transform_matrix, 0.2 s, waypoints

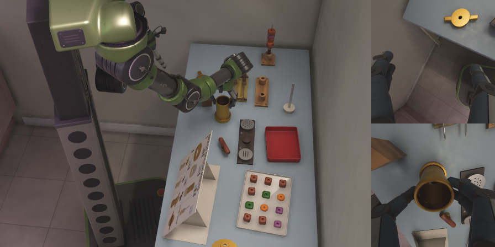R 451 136 851, 3 -2 -100, 91 -40 3, 47, tips 0 -33 145, 12 31 146, -12 33 146. L 230 385 965, 38 30 -88, 8 -95 -29, 126, tips 0 75 145, 12 -74 147, -12 -74 147. Base. Camera 89 -1247 2409, 9 64 -76, 98 -18 -3
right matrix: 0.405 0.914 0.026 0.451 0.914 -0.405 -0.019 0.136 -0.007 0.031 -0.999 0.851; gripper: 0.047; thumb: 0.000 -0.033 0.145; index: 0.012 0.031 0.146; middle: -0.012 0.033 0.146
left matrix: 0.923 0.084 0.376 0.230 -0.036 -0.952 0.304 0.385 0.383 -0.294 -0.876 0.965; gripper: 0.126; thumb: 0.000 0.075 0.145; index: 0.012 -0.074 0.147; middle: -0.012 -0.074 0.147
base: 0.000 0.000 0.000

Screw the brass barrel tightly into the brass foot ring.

right matrix: 0.592 0.806 0.021 0.451 0.806 -0.592 -0.025 0.136 -0.007 0.032 -0.999 0.843; gripper: 0.032; thumb: 0.000 0.000 0.134; index: 0.012 0.005 0.138; middle: -0.012 0.004 0.137
left matrix: 0.922 0.085 0.377 0.229 -0.037 -0.952 0.304 0.385 0.385 -0.295 -0.875 0.965
